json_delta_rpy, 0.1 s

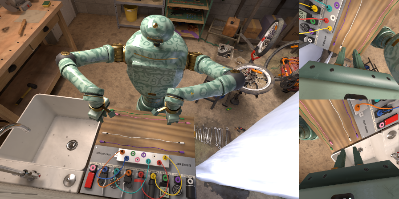R 487 -228 262, 0 -4 -100, 97 -24 1, 23. L 456 113 268, 1 0 -100, -97 -25 -1, 23. Base. Camera 823 40 997, -55 -5 -83, -13 99 3

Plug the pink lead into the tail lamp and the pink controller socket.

{"right": {"position": {"x": -14.7, "y": 1.0, "z": -12.7}, "rotation": {"roll": -3.5, "pitch": 0.5, "yaw": 1.3}}, "left": {"position": {"x": -12.0, "y": 13.3, "z": -13.3}, "rotation": {"roll": 3.6, "pitch": 0.5, "yaw": -0.9}}}
